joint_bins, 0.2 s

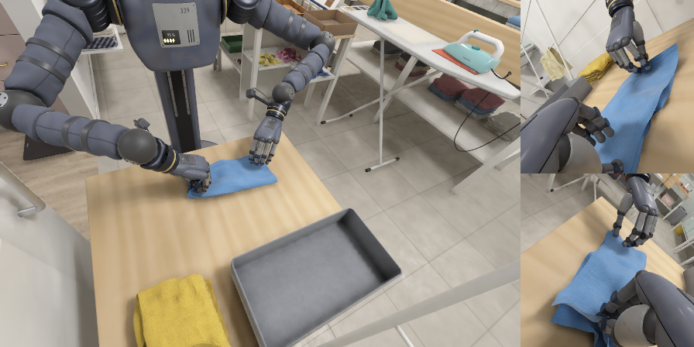R joints 59 38 -65 92 92 -69 -46, 512 -89 825, 0 0 -100, -1 100 0, 0, tips 14 46 123, 21 52 126, 2 52 126, -13 50 122, -28 53 110. L joints 51 61 -77 121 35 -26 36, 483 117 824, 24 -29 -93, -67 64 -38, 30, tips 15 -24 124, 21 -69 125, 4 -70 125, -13 -70 121, -28 -72 109. Torso joints 627. Base. Camera 929 -160 1389, -52 36 -77, 44 89 12

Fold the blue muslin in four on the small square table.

128 128 128 128 127 128 129 80 126 100 135 129 146 130 127 143 130 128 139 128 129 139 128 128 128 128 128 128 128 128 93 128 128 128 128 128 128 128 128 128 128 128 128 128 128 128 128 128 128 128
